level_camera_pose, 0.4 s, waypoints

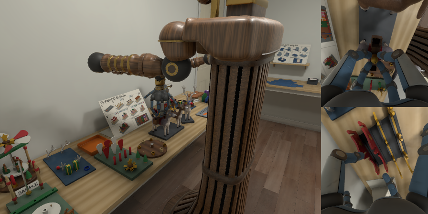R -14 596 1714, -11 99 7, -21 5 -98, 86, tips 0 -53 179, 146 0 157, 0 52 179, -146 0 157. L -10 533 1271, 0 100 0, 97 0 25, 28, tips 0 24 179, 24 0 179, 0 -24 179, -24 0 179. Base. Camera 711, -1 35 93, 100 2 0
R496649678489599507479505402086t500500500i500500500m500500500r500500500 L497633568500600500597500525028t500500500i500500500m500500500r500500500 B500500500

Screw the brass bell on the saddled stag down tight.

R496649678489599508479505402087m500500499 L497633568500600500597500524016t500494500i493500500m500507500r508500500
